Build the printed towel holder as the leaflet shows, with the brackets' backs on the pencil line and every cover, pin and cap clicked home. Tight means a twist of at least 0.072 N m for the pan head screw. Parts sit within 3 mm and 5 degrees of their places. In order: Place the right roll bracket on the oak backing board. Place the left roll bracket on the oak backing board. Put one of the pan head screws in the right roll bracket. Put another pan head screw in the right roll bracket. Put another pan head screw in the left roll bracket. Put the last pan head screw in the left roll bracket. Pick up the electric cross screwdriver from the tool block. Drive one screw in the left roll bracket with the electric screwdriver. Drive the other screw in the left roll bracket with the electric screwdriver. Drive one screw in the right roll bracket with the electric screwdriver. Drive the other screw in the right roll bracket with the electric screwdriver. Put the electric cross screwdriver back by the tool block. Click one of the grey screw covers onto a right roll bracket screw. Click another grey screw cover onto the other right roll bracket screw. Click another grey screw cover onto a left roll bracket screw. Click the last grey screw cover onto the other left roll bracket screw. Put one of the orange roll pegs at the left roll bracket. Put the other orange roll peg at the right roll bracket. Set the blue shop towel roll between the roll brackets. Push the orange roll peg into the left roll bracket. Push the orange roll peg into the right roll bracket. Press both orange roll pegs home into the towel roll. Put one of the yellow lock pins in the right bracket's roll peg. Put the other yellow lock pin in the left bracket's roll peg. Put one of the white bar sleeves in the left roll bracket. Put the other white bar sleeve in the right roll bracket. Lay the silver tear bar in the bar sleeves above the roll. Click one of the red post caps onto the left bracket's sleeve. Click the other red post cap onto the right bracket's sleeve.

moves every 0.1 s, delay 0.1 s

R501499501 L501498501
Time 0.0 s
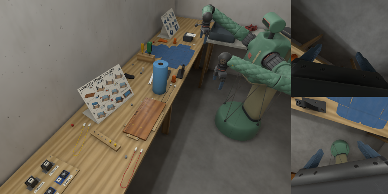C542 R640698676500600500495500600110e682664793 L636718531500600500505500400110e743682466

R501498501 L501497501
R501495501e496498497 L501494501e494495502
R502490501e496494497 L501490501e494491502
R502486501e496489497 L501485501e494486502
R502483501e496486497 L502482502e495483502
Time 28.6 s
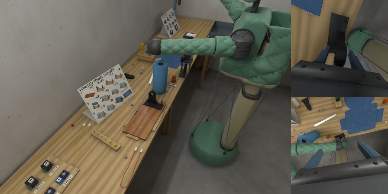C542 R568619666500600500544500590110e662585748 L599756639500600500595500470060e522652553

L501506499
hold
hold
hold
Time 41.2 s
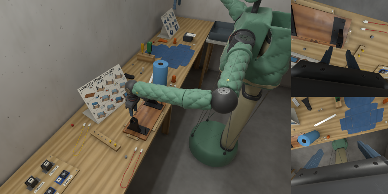C542 R568619666500600500544500590110e662586748 L480721463499600500457500410042e589639402

L502491501
hold
hold
hold
hold
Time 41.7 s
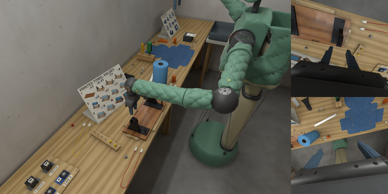C542 R568619666500600500544500590110e662586748 L480720463499600500457500410042e590639402

hold
L501499501
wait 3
B500501500
B500505500
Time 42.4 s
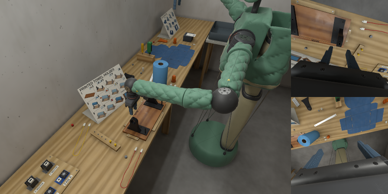C542 R568619666500600500544500590110e662586748 L480720463499600500457500410042e589639402

B500510500
B500515500
B500520500
B501525500
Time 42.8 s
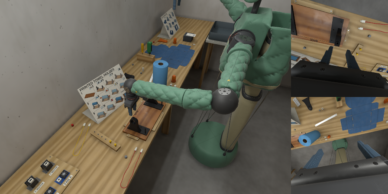C542 R566619662500600500544500590110e659585743 L478720459499600500457500410042e587639397

B501529500
B500534500
B500538500
B500541500
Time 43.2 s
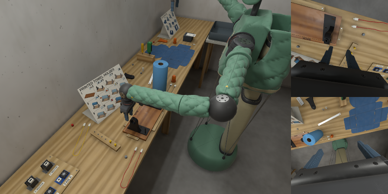C542 R560619650500600500544500590110e653585731 L472720448499600500457500410042e581639385

B501545500
L501498500 B501548500
B500549500
B500552500
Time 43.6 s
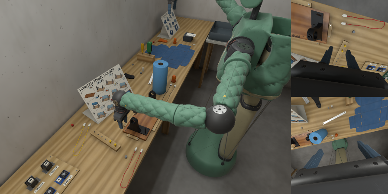C542 R552619633500600500544500590110e644586713 L464720431499600500457500410042e572639367

B501552500
B501554500
B500553500
B500553500
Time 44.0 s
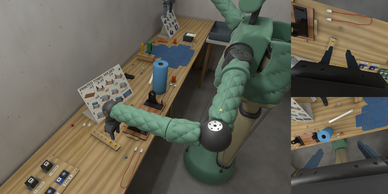C542 R542619613500600500544500590110e635586693 L454720411499600500457500410042e562639347

B500552500
B501551500
B501548500
B500546500
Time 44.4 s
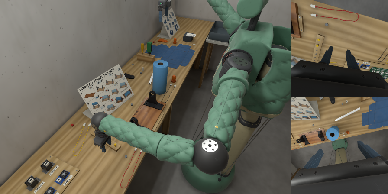C542 R532619594500600500544500590110e626586675 L444720391499600500457500410042e552639328

B500544500
B500541500
B501537500
B500533500
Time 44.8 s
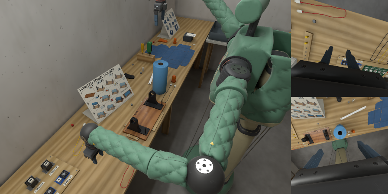C542 R524619578500600500544500590110e618586659 L436720376499600500456500410042e545639313

B500529500
B500524500
B501518500
B500513500
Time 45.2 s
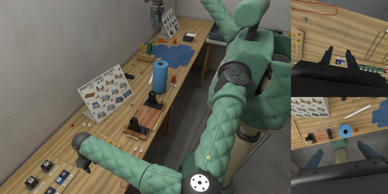C542 R519619568500600500544500590110e614586650 L431720365499600500457500410042e540639304

B500508500
hold
hold
hold
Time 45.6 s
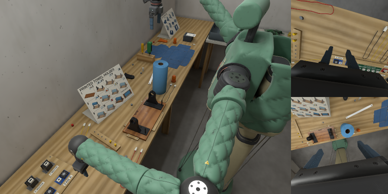C542 R518619566500600500544500590110e613586648 L430720363499600500457500410042e539639302

hold
hold
L499503511500501500500
L497507525499502499500
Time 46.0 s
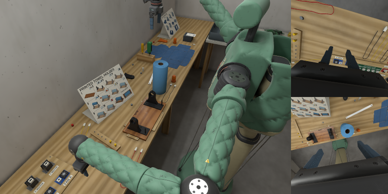C542 R518619566500600500544500590110e612586648 L430720363499600500457500410042e538639303

L494510539499503498500
L492512548499504498476
L492512551499504498500
L492510553499504498500
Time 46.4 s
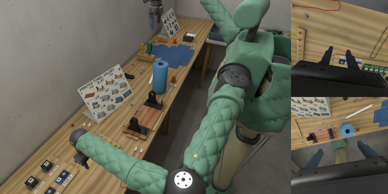C542 R518619566500600500544500590110e612586648 L427726380502600499452500412042e524638311

L491508551499504498500e455497534
L491508550499504498500e455497538
L490507550499504498500
L491508551498504498500
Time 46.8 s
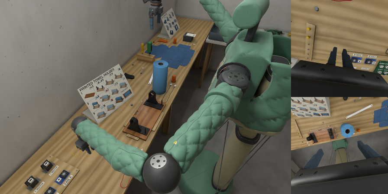C542 R518619566500600500544500590110e612586648 L422730402505600497447500415018e509637324

L490509553498504498500
L490510552499504498500
L490510551499504498500e461503550
L491512551499505498500
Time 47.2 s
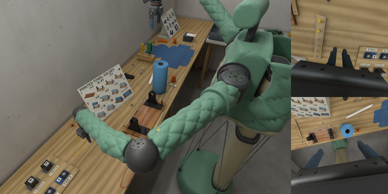C542 R518619566500600500544500590110e612585648 L418735423508599494442500418018e494638341

L490513550498505499500
L491516548498504499500
L491519547499504498500e471513554
L492522541499504498500e475513552
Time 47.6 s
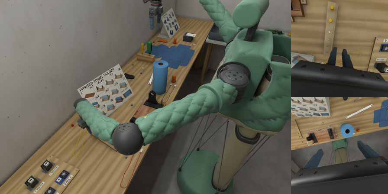C542 R518619566500600500544500590110e612585648 L413742444511599491437500422018e483641360

L494522531499503499500
L496519524499502500500
L498516514499502500500
L499509510
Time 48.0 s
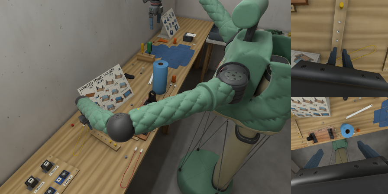C542 R518619566500600500544500590110e612585648 L410751456512599489434500425018e477645373

L501504504
L501500502500500500500
R502499501
hold
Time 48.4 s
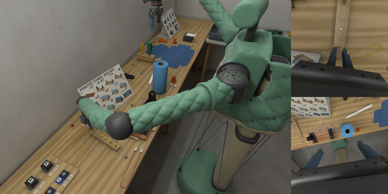C542 R518619566500600500544500590110e612585648 L410754458513598488433500426018e477646374

hold
hold
L502497499
hold
hold
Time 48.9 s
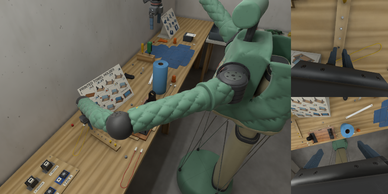C542 R518619566500600500544500590110e612585648 L410754458513598488433500426018e477646374

hold
hold
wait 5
L501508500
L501518501
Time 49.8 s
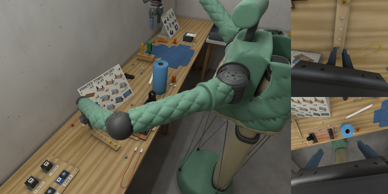C542 R518619566500600500544500590110e612585648 L410755458513599488433500425018e477647374

L501523502e495515519
L501520502e496513517
L501515501e496512516
L502512500
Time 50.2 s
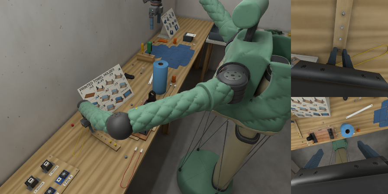C542 R518619566500600500544500590110e612585648 L410764458513598488433500425018e476651377

L502505500
hold
hold
L501498500500500500496
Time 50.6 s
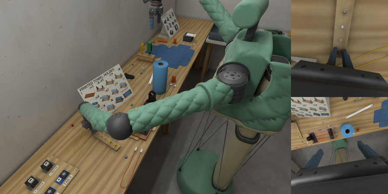C542 R518619566500600500544500590110e612585648 L410766458513598488433500426018e476652378

hold
L501498500500500500496
hold
L501497500500500500497
